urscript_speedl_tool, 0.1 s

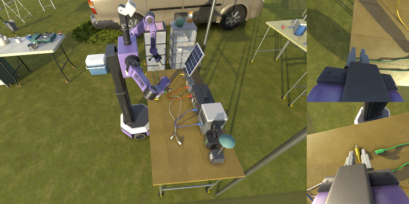R -11 1104 1043, -37 93 -2, -7 0 100, 24. L 42 1053 1504, 38 93 1, 2 0 -100, 17. Base. Camera 1154, -3 75 66, 100 4 0

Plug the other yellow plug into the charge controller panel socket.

speedl(in_tool([-0.028, 0.001, 0.066, 0.02, 0.01, -0.05]), a=5) # right
rq_move(191) # right
speedl(in_tool([0.000, 0.000, 0.000, 0.00, 0.00, 0.00]), a=5) # left
rq_move(210) # left
set_base([0.000, 0.000, 0.00])
